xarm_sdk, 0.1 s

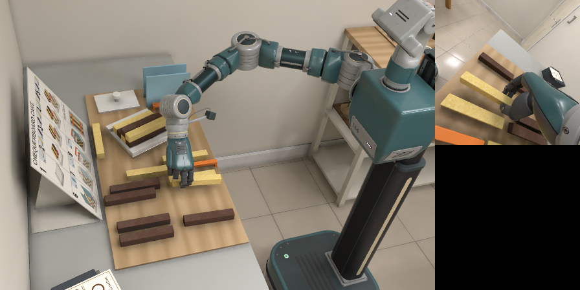R 611 -84 74, 1 -1 -100, 7 100 -1, 17, tips 15 30 124, 23 62 125, 6 62 125, -10 41 57, -21 41 52. Base. Camera 907 832 1128, -29 -67 -68, -95 31 10
arm.set_servo_cartesian([611.3, -84.4, 73.6, -179.3, 0.4, 175.8])
arm.set_gripper_position(149)
arm.move_thumb(15.1, 30.4, 123.8)
arm.move_index(23.3, 62.4, 125.4)
arm.move_middle(5.8, 62.2, 124.7)
arm.move_ring(-9.6, 41.4, 57.1)
arm.move_little(-21.4, 40.7, 51.8)
base.move(0.0, 0.0, 0.0)

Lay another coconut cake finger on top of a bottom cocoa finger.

arm.set_servo_cartesian([611.8, -104.9, 92.6, -179.4, 0.3, 166.4])
arm.set_gripper_position(18)
arm.move_thumb(15.9, 38.8, 121.7)
arm.move_index(23.3, 57.4, 123.4)
arm.move_middle(6.5, 58.7, 123.0)
arm.move_ring(-10.1, 41.9, 56.4)
arm.move_little(-21.4, 41.7, 50.8)
base.move(-0.1, 0.1, 0.0)
